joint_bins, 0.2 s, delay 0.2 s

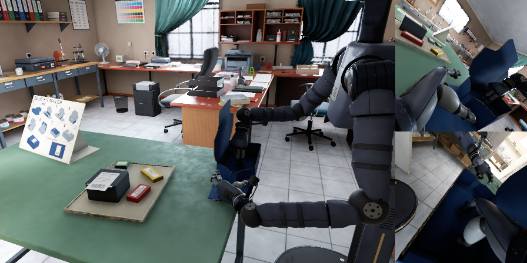R joints 28 23 -42 90 65 -75 -56, 458 -52 837, 0 0 -100, -4 100 0, 51, tips 15 14 125, 24 79 125, 6 79 125, -10 40 64, -21 39 59. L joints -9 22 2 85 118 -55 -25, 448 187 884, 5 -99 -16, -99 -3 -12, 96, tips 15 13 123, 24 -106 124, 7 -106 125, -10 -41 66, -21 -40 59. Torso joints 780. Base. Camera 258 1043 1425, 33 -87 -37, -94 -35 -1

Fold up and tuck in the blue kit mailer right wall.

128 128 128 128 128 128 128 133 128 128 127 128 128 128 128 128 128 128 128 128 128 128 128 128 128 128 128 128 128 128 255 128 128 128 128 128 128 128 128 128 128 128 128 128 128 128 128 128 128 128
